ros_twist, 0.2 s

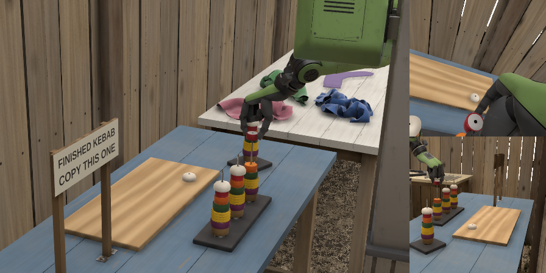R 268 -258 205, 7 19 -98, 94 -34 0, 15, tips 15 26 124, 16 67 125, 6 45 63, -10 42 56. Base. Camera -91 1356 802, 27 -90 -35, -95 -30 3

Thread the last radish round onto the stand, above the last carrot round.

twist: {linear: {x: 0.001, y: -0.001, z: -0.023}, angular: {x: 0.00, y: 0.00, z: -0.04}}
gripper: {position: 0.001}
thumb: {thumb_x: 0.000, thumb_y: 0.000, thumb_z: 0.000}
index: {index_x: 0.000, index_y: 0.000, index_z: 0.000}
middle: {middle_x: 0.000, middle_y: 0.000, middle_z: 0.000}
ring: {ring_x: 0.000, ring_y: 0.000, ring_z: 0.000}
cmd_vel: {linear: {x: 0.000, y: 0.000}, angular: {z: 0.00}}
